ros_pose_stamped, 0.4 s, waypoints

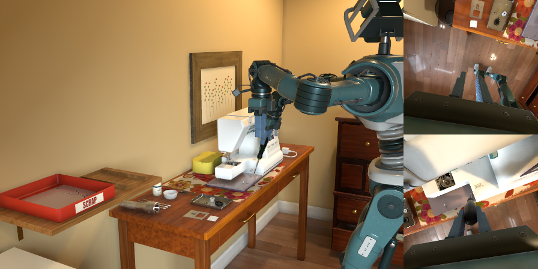R 522 -145 950, 30 -3 -95, -14 -99 -1, 25. L 358 328 1095, 1 0 -100, 1 -100 0, 24. Base. Camera -138 1598 1382, 48 -85 -21, -87 -49 -2
right_pose: {position: {x: 0.5220, y: -0.1446, z: 0.9504}, orientation: {x: 0.985, y: -0.069, z: 0.155, w: 0.006}}
right_gripper: {position: 0.0253}
left_pose: {position: {x: 0.3582, y: 0.3278, z: 1.0953}, orientation: {x: 1.000, y: 0.003, z: 0.003, w: 0.002}}
left_gripper: {position: 0.0243}
base: {forward: 0.0000, left: 0.0000, turn_left: 0.000}

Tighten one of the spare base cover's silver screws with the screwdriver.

right_pose: {position: {x: 0.5207, y: -0.1461, z: 0.9483}, orientation: {x: 0.863, y: -0.483, z: 0.138, w: -0.060}}
right_gripper: {position: 0.0003}
left_pose: {position: {x: 0.3583, y: 0.3275, z: 1.0950}, orientation: {x: 1.000, y: 0.003, z: 0.003, w: 0.002}}
left_gripper: {position: 0.0248}
